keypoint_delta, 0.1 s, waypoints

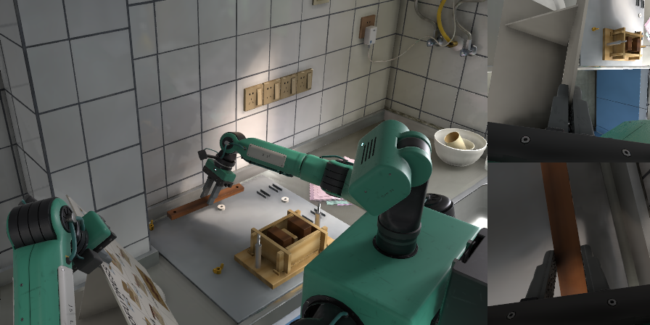R -110 972 1488, -41 89 -22, -61 -8 79, 29. L -246 618 743, 19 78 59, 76 -50 42, 3. Base. Camera 1048, 1 49 87, 100 -1 0

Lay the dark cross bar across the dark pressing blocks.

R544482469478496521513500476 L499499500498503497505499501
